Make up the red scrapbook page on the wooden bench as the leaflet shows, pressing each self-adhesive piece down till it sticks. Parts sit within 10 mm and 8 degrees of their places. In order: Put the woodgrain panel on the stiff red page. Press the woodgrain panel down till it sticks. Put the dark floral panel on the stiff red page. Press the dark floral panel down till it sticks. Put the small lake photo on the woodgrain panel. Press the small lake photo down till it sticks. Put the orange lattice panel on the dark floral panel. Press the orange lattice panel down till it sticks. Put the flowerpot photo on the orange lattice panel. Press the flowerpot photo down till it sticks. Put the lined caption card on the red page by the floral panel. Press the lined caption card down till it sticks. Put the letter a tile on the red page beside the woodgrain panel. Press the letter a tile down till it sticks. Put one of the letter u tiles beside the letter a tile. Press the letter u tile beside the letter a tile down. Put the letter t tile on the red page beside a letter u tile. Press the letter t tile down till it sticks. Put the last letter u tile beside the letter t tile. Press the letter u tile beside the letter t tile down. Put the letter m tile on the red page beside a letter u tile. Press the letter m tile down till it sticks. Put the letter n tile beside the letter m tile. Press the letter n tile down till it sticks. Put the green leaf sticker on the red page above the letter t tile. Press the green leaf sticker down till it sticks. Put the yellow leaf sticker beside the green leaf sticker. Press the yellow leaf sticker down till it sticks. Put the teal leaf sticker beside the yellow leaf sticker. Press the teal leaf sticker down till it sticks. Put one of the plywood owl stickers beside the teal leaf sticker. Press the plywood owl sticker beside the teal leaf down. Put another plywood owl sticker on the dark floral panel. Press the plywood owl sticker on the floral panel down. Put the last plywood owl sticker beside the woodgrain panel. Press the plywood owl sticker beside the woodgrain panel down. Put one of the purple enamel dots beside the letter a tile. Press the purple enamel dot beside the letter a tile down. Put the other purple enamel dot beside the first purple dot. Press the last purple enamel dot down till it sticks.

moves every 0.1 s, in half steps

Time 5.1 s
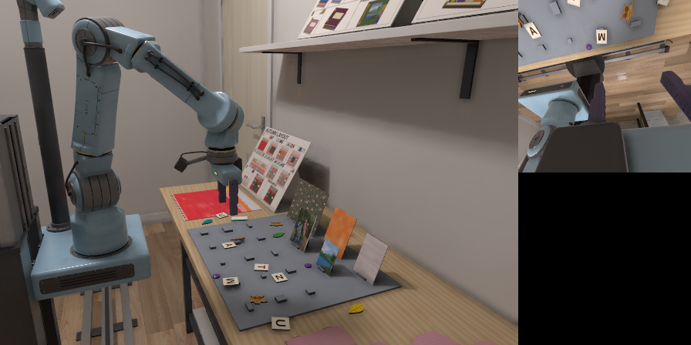C516 R482578453501600500538500407072e412487473

hold
R506498500
R516496501
R534500505500506498500
R554506508502514496493
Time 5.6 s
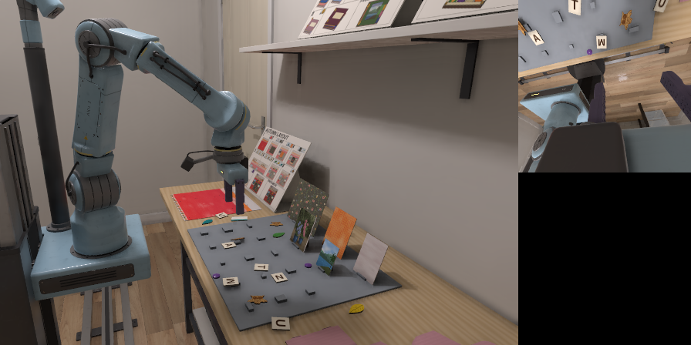C516 R487578454502600501535500406070e415488472

R575512510504526494500
R593518511505540492484
R607522514507552489500
R619526517511560487478
R619528517513566485500
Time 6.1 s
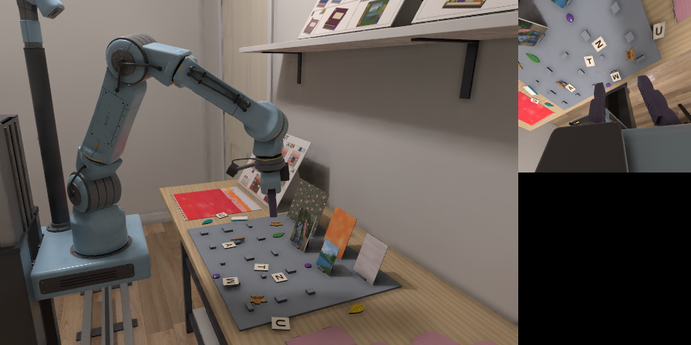C516 R515583458512599506491507401038e433497466

R617530517515568485489
R613528517517566487500
R615530515521566488500
R615532515523566488500e574562500
R617532515523566490500e576570502
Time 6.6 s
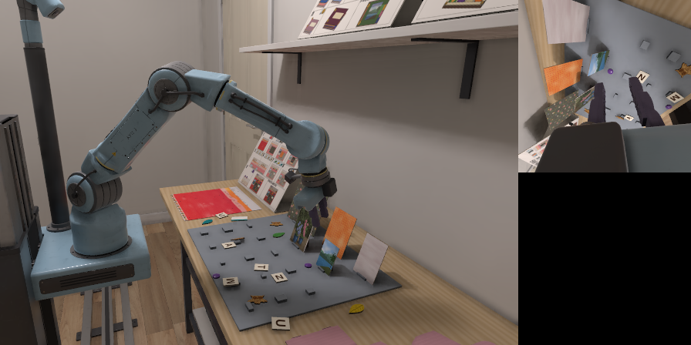C516 R546592463527596511437527427032e454512467

R615534515523560492500e576578508
R611536515523552492500e573584514
R593532511521542494500
R575528510514532495500
R554524506508520495500
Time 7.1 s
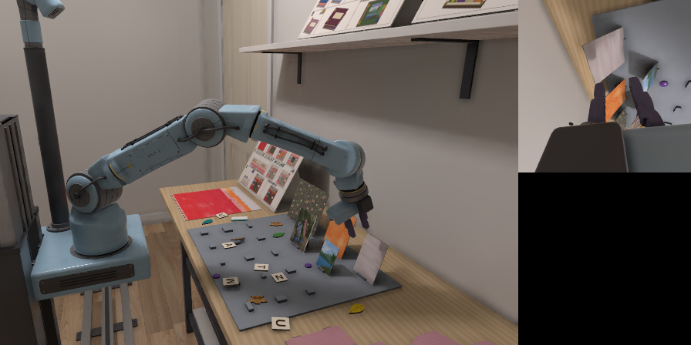C516 R571601466536592515416539464032e472533470

R532520502504508496500
R516510499
R506504500
hold
hold
hold
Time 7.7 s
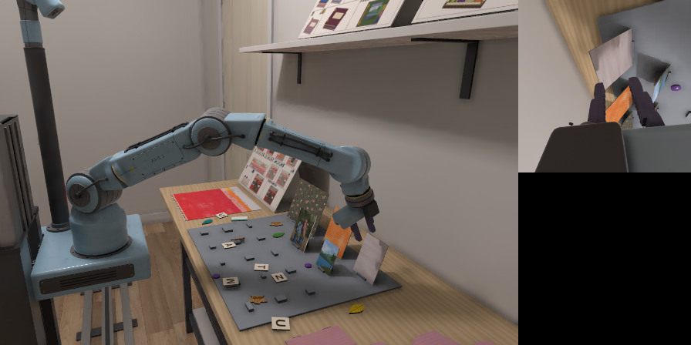C516 R574603467538591515416541466032e475539471

R508504503
R519508508
R531518514
R537526517
R533538515
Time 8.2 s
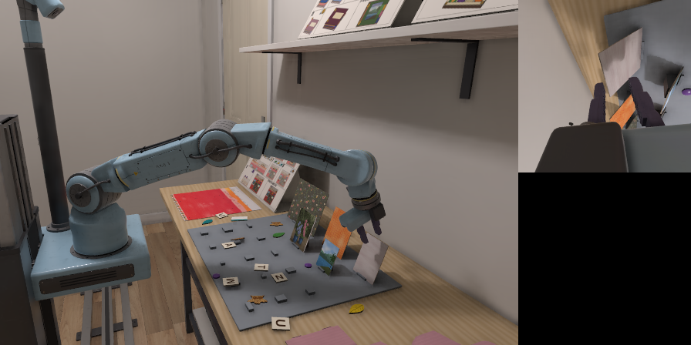C516 R580606469538591515415541465032e480548473

R521542510500500502495
R502530502497500510500
R489516493493500515489
R477506488490500521500
R471502488490500525500
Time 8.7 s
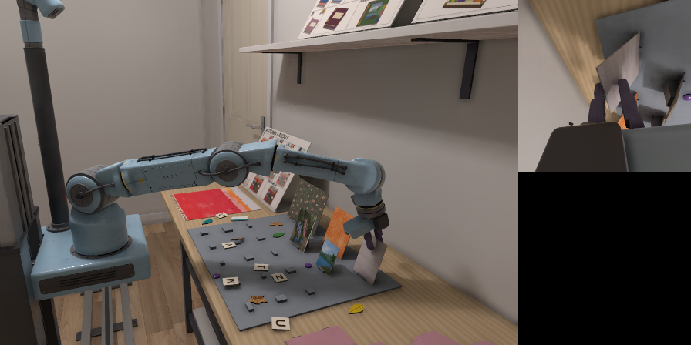C516 R580613469528595511412530464019e485561477

R469500490490500525494
R471500490493500517500
R473498490497500510500
R473498488498500506500
R475500490
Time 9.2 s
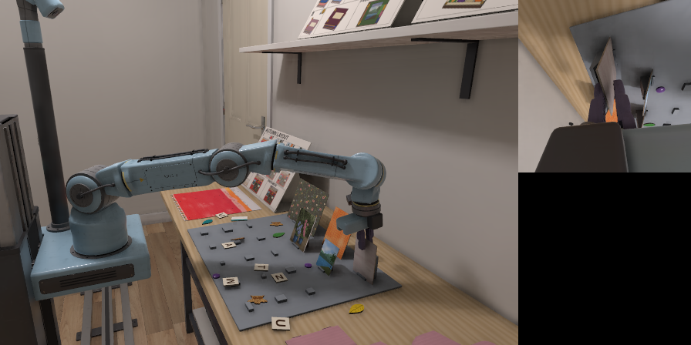C516 R572613466514599506409515462013e485560477

R477500492500500502488
R483498493
hold
hold
hold
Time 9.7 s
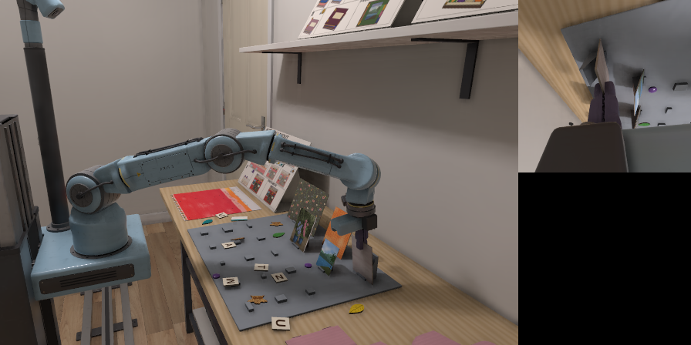C516 R569613465513599506408514462001e482552476

hold
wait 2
R500490500
R498478502
R492454501
R482438505
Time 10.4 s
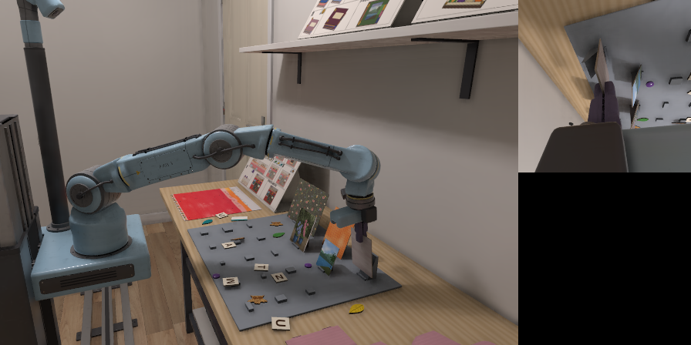C516 R568606465513599506408514462001e481549477

R465422517
R449416534e451394514
R436424555498500504500e440390525
R424438570497500508500
R419456582495500512500
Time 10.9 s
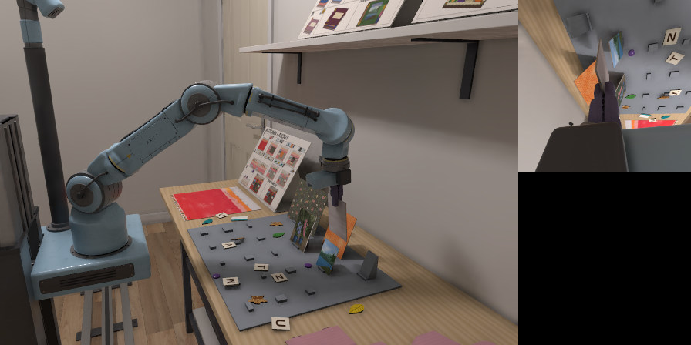C516 R551587478510599504408511462001e468522482

R415466588495500514500
R417480592495500516500
R419488592495500516500
R418496594493500517500
R416498596493500517500
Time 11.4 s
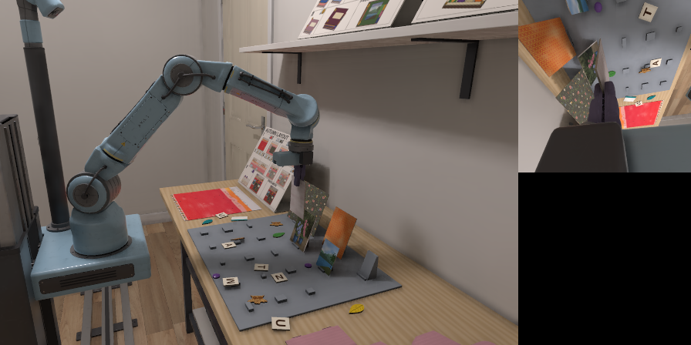C516 R528582503496600498408496462001e454506497

R420504598492500519500
R422508596492500519500
R422512598492500519500
R422514596492500519500e485496541
R424516596492500519500e491500539
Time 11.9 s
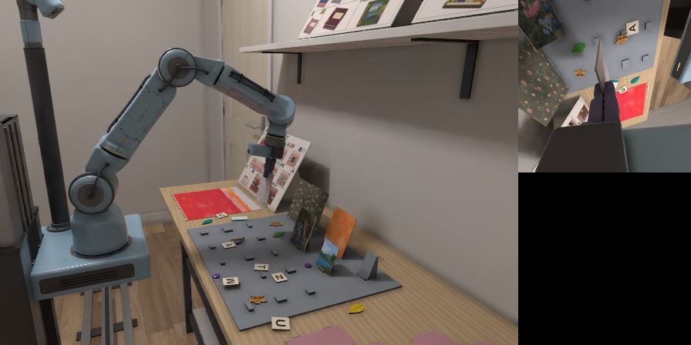C516 R507585529479597491410478463001e446502510

R424518598492500519500
R424520598492500519500
R426522599492500521500
R428522597492500519500
R428524597495500518500
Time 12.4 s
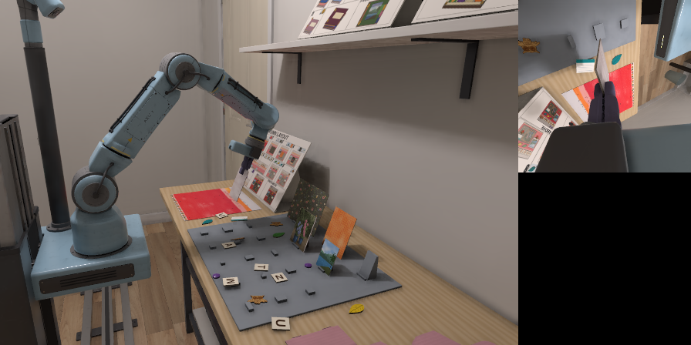C516 R486591556462591484416459466001e445504523

R428526599495500518500
R430528599492500519500
R434530597493500517500
R434532597495500516500e509542559
R434532599495500516500e509546559
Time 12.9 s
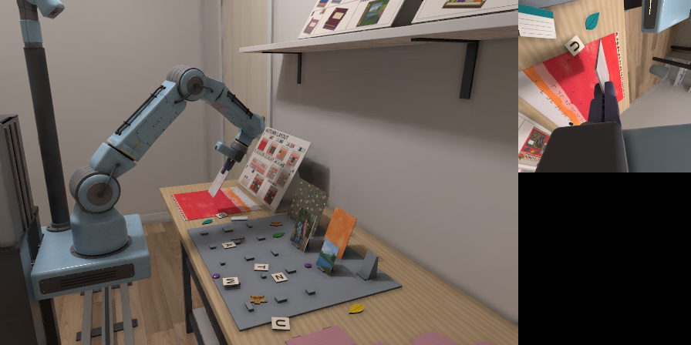C516 R467599583448583478424444469001e446514540

R438534599495500516500
R442536600495500514500
R449538592497500512500
R464534579
R479530563500500504500
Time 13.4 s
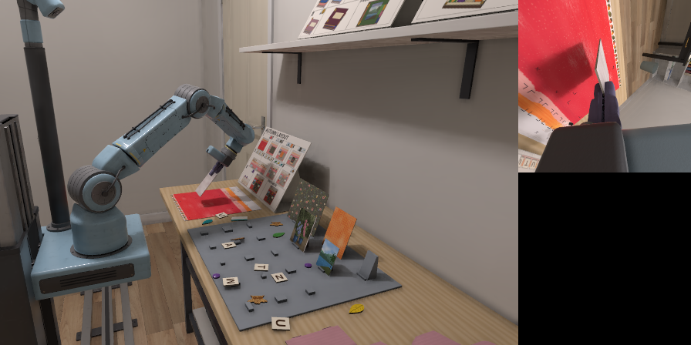C516 R454608607440576475430435471001e447529557

R493522542
R504516522
R507508509
hold
hold
hold
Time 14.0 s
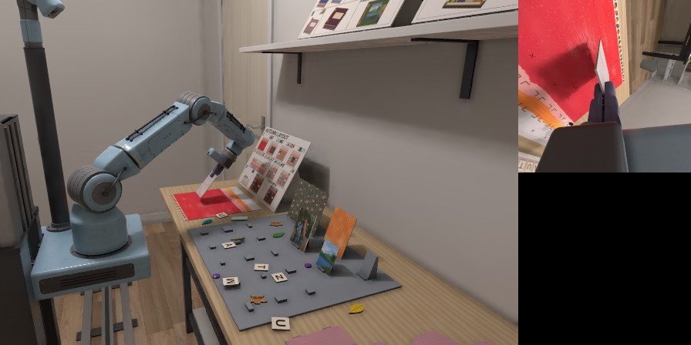C516 R454611612440576475430435471001e447535562

B500501500
B500509500
B500524500
B500538500
B500545500
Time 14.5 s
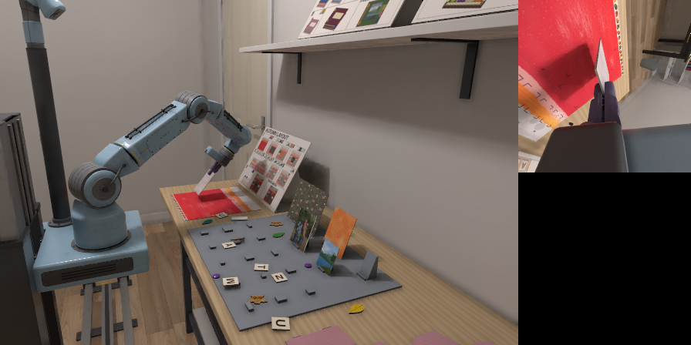C516 R449611622439576475430435471001e444535570

B500543500
R500500500 B500533500
B500517500
hold
hold
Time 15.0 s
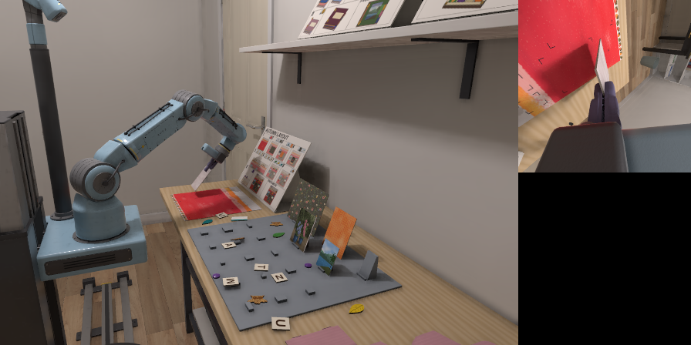C516 R445611633440576475430435471001e438535584

hold
hold
hold
R500508498
R498518498
R498528498500502500500
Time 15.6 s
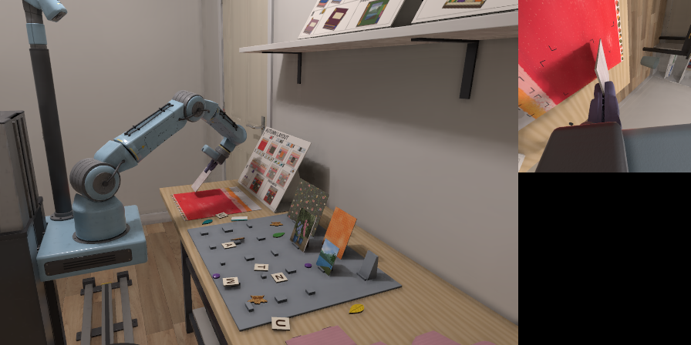C516 R445613633440576475430435471001e439536583

R498532498
R498528498
R498520498500500500524
R500510500
hold
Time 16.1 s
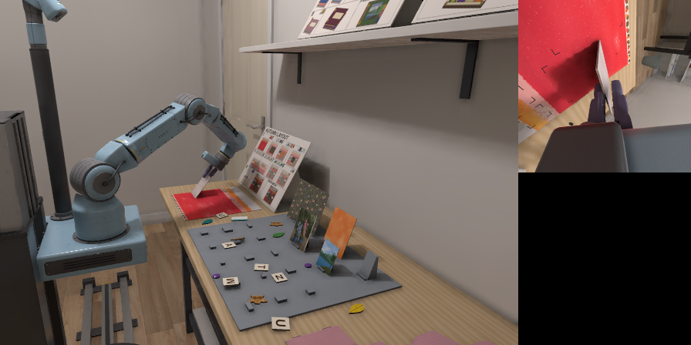C516 R445619632439576475430434471016e440538585

hold
hold
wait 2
R500502500
hold
R500502500
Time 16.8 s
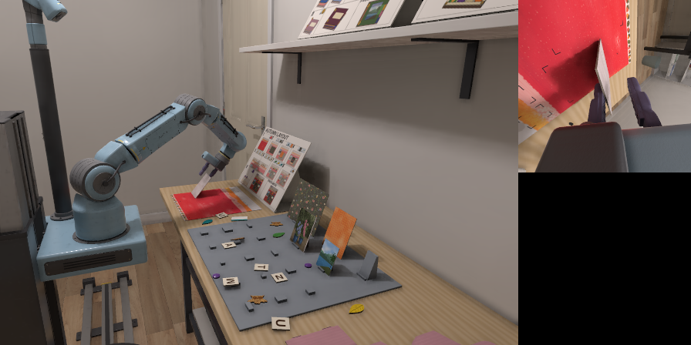C516 R445619632439576475430434471030e440539585

R502504500
R508508503
R515514507
R523522510
R529532512
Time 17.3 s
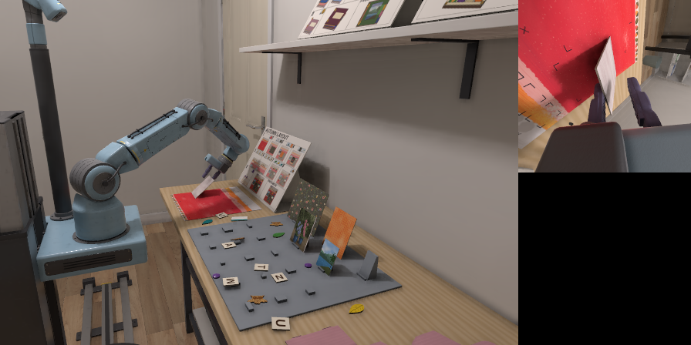C516 R449623634439575475430434471030e441543586

R529540512
R525542510
R519538508
R516532505
R514522505
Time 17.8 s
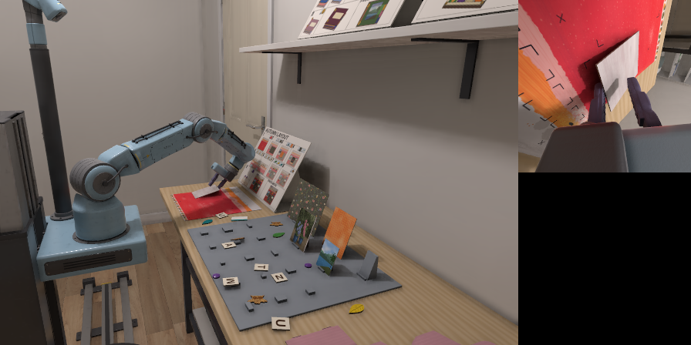C516 R454633636439575475430434471030e444555589

R514512505
R514502505
R515494507500500500492
R510478505
R500466500500500500483
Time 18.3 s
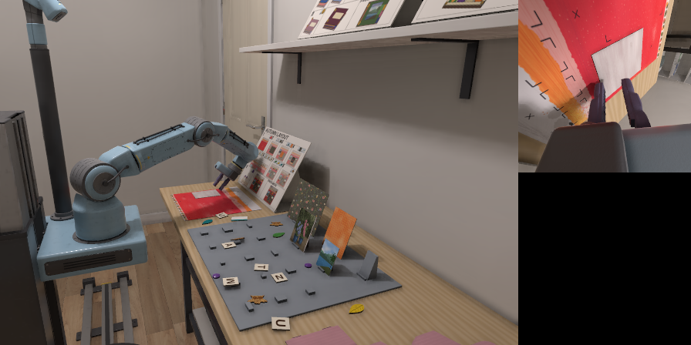C516 R458631638439575475430434471018e445559590

R483468493
R467482487500500500494
R451494482
R447498480500500500494
R457500485e491464489
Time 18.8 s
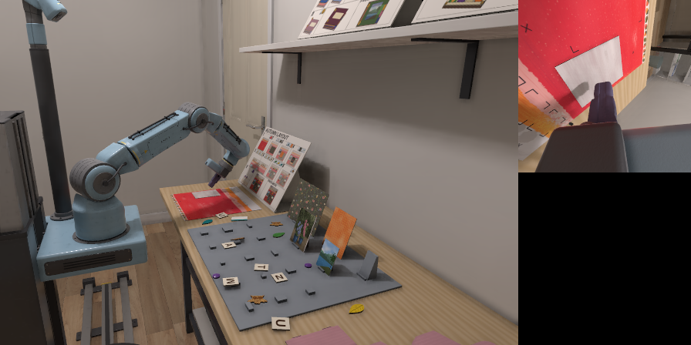C516 R447628633439576475430435471000e442546587

R473500490
R488500495
hold
hold
hold
R496510498
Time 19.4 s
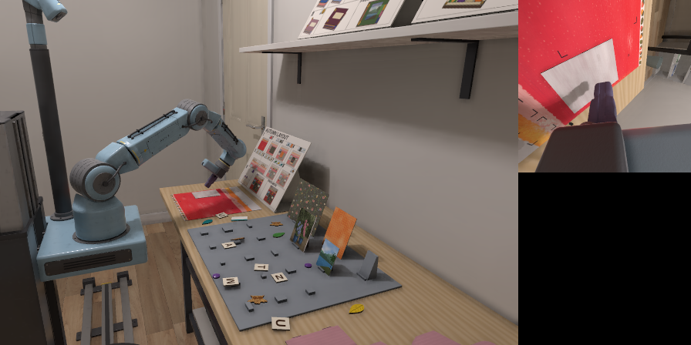C516 R444628633439576476430434471000e441543586

R492520495
R490528493
R490528493
R494526496
R498520498
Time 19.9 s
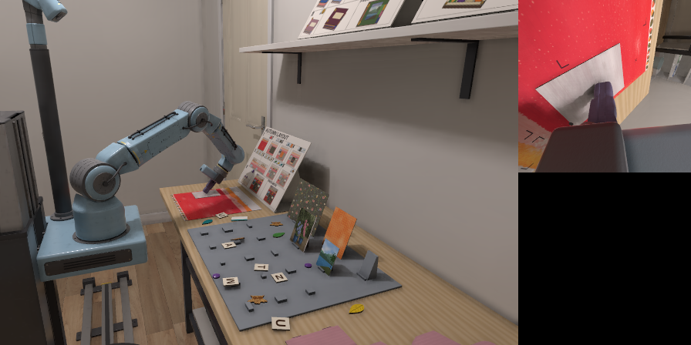C516 R442634631439576476430434472000e441546587

hold
R498510500
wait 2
R500500500500500500510
R500486498500500500516
R507462492
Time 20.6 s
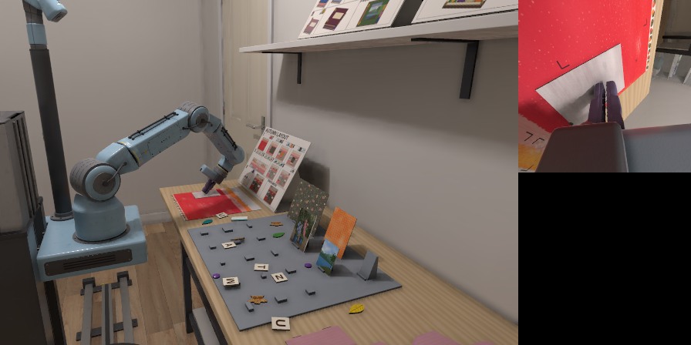C516 R442633631439575475430434472009e441545587

R517442485500500498500
R543436465503500492500
R564436447505500488503
R580440432507500485500
R586450428508500481504
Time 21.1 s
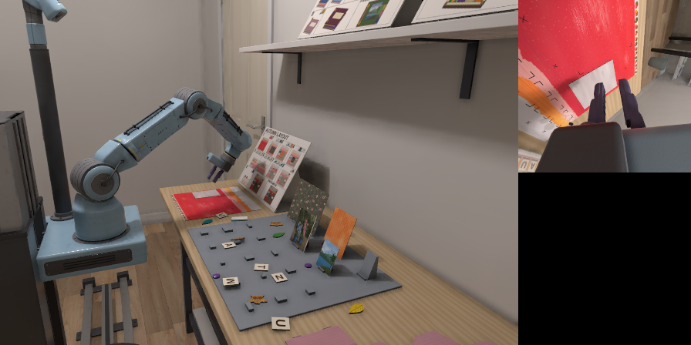C516 R455617620446581478425441469019e442531577

R592456425508500479500e513452439
R592460425508500479505
R594464423508500477500
R594466423510500475503
R596468421510500475500
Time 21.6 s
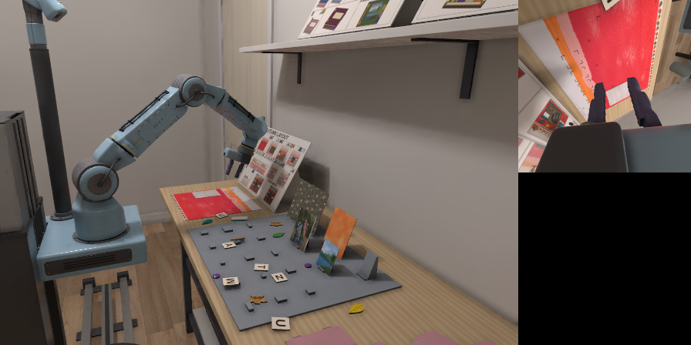C516 R481606600464592486414462465031e444519561

R596470421510500475500
R596472421510500475500
R594474423510500477500
R598474423508500477500
R596476421508500477500e520498447
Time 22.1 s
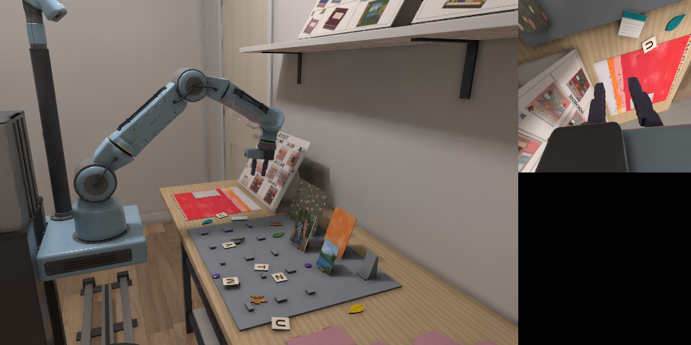C516 R507599579486599495408485463031e448515547

R598478421508500477500e524504446
R596480421508500477500
R594484425508500481500
R588486427507500483500
R577492436505500486500
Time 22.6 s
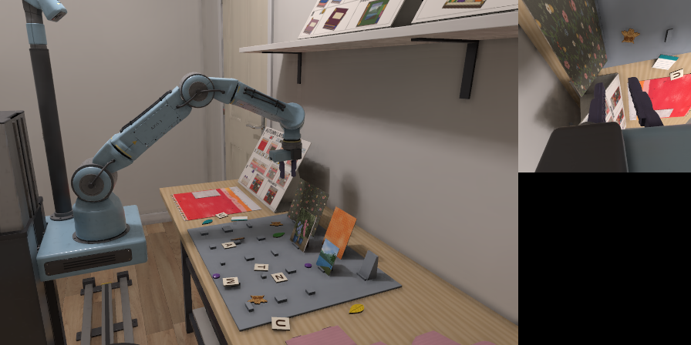C516 R534593557505600502408506462031e455519534

R558496452503500490500
R539504469
R523506482
R511504493
R502502498
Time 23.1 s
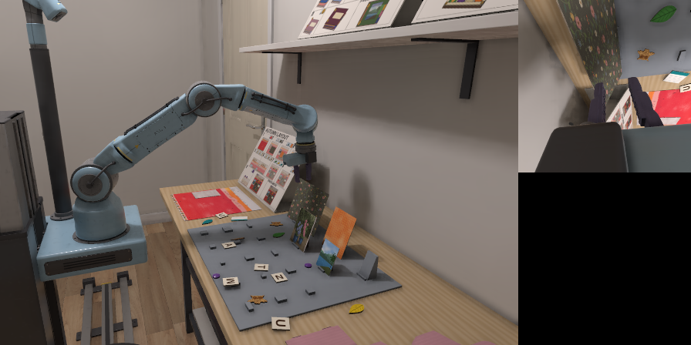C516 R543594549510599504408510462031e460524531

hold
hold
R510502505
R519506508
R533516515
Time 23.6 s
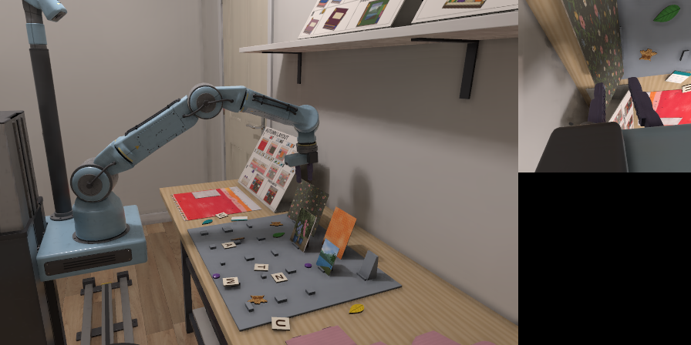C516 R545594550510599504408510463031e462527531

R541522517
R533536515
R515544507502500500497
R498534500500500502500
R487522493498500506491
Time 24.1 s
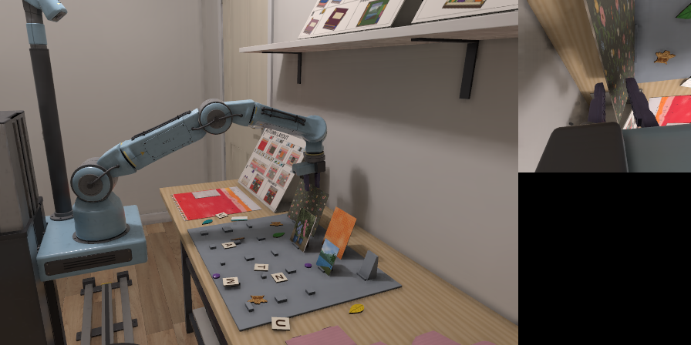C516 R551603553508600504408509463028e468538534

R473506488495500510500
R461496483495500512491
R455492482497500510500
R457494483498500506497
R467496485
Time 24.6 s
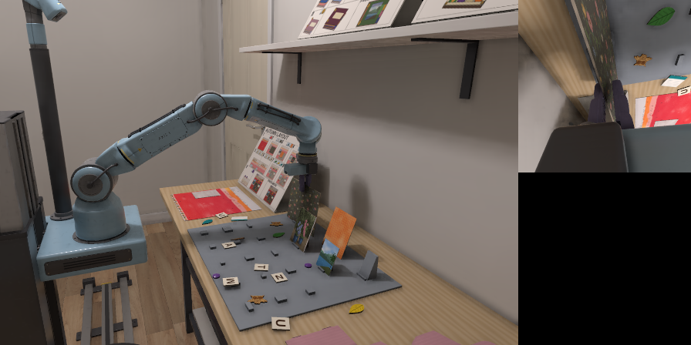C516 R542603549501600500407501462010e464530532

R475496490500500502500
R486498495
hold
hold
R500500500500500500490
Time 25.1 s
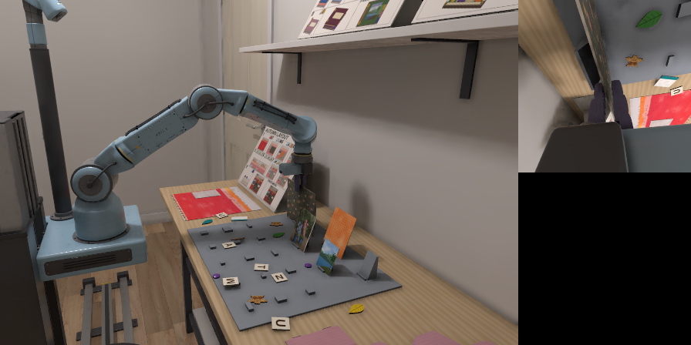C516 R538603547500600500407500462010e462527531

hold
hold
hold
hold
hold
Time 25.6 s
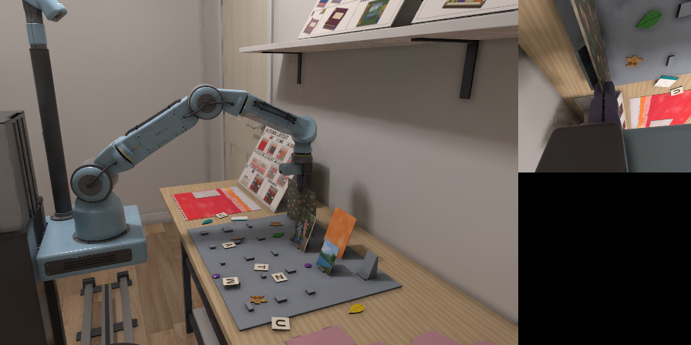C516 R538603547500600500407500462001e462526531

hold
hold
R502500500
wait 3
R500490500
R498480502
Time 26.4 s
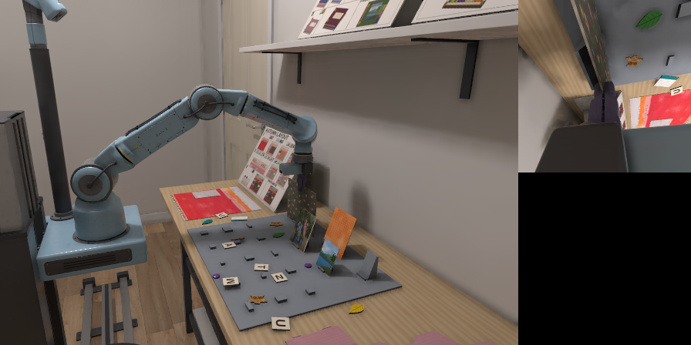C516 R538602547500600500407500462001e462527531

R489466507
R477460514498500502500
R452466526495500508500e473466508
R429474541495500516500
R410484551492500519500
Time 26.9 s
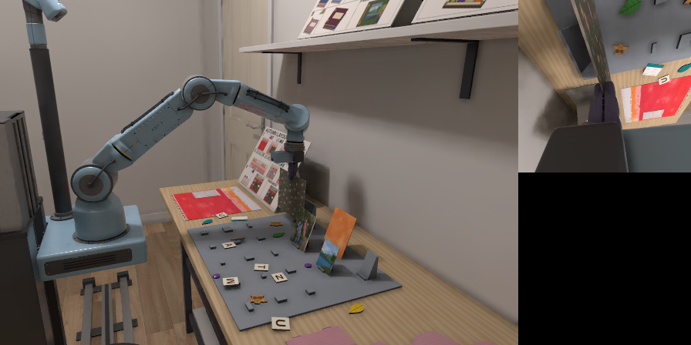C516 R528593553494600498408494462001e455519534

R397494560490500525500
R391502562490500529500
R393506562488500529500
R391508562488500531500
R391510562488500531500
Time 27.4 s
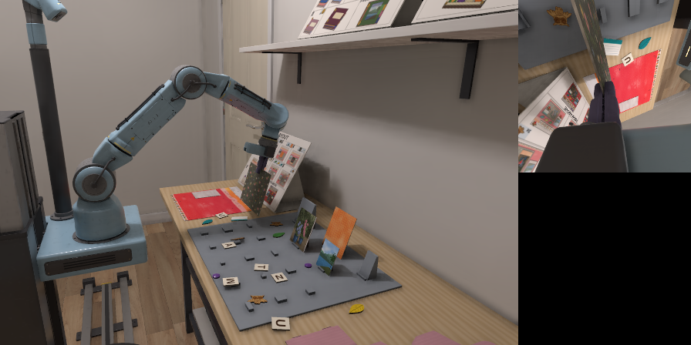C516 R499594569470595488412468464001e446513544

R391514562488500531500
R391516562487502533500
R393518562488502531500
R395520562490500529500
R397522560490500527500e493514536
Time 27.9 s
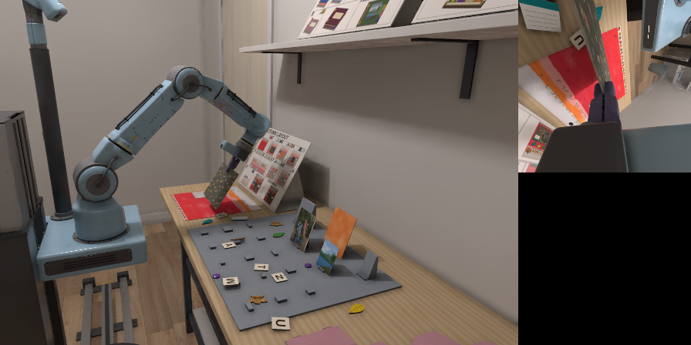C516 R470598586445581478425441470001e442514555

R408524553492500523500e496516532
R422524544495500518500e496514530
R441522536495500512500
R462518523
R479514514
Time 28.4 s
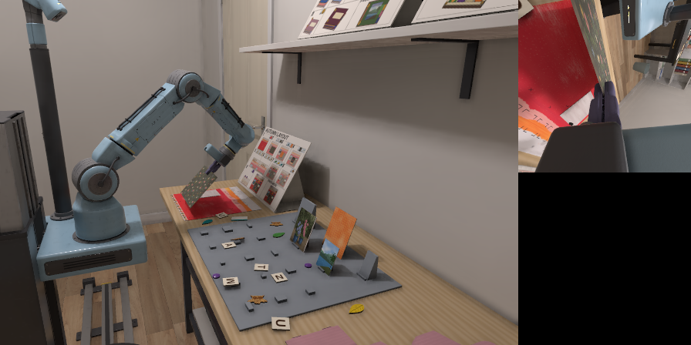C516 R451604596435571473434429473001e440517563

R492508505
hold
hold
hold
R502508500
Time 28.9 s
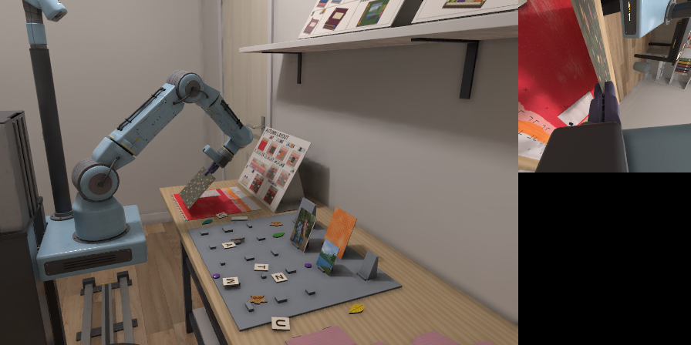C516 R450605597435571473434430473001e440517564

R502518500
R502526500
R502530500
R502528500
R500520500500500500524
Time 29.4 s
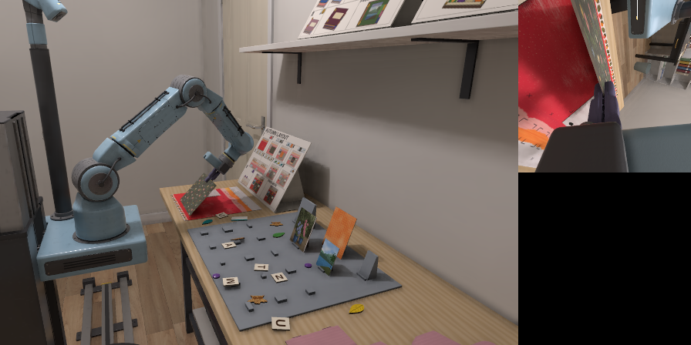C516 R451612597435571473434429474001e443521566

R500510500
hold
hold
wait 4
R500502500
hold
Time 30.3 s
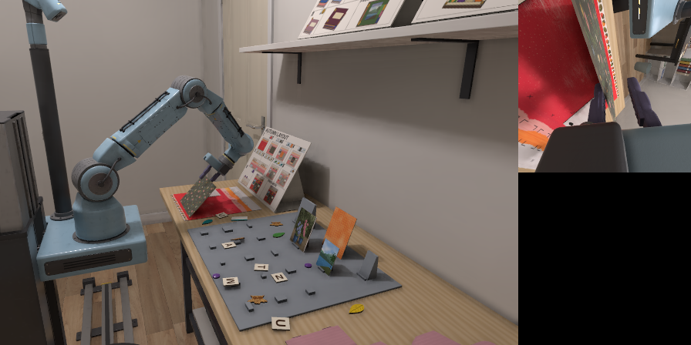C516 R451613597435571473434430473030e443522566

R502504502
R508510503
R516516505
R525526510
R529536512
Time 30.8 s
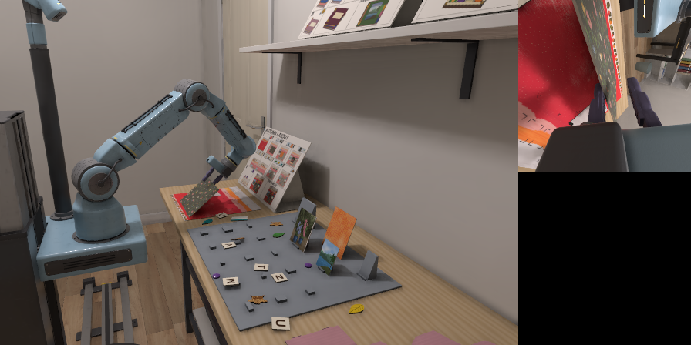C516 R454617599435571474434429474030e445526568

R529544512
R527546510
R523546508
R519544508
R514538505
